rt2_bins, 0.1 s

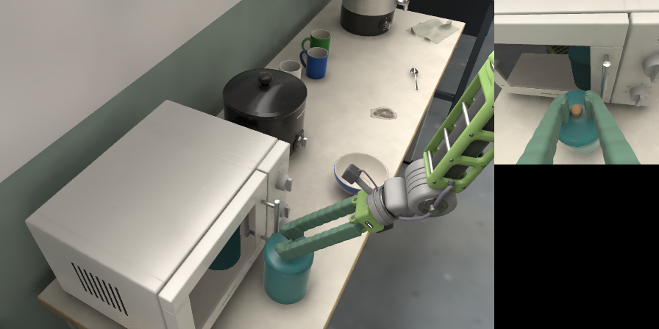R 515 352 173, 36 61 -71, 86 -51 0, 27. Camera -12 581 949, 70 -18 -69, -27 -96 -1

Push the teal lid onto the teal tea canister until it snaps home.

0 127 126 130 127 128 128 146
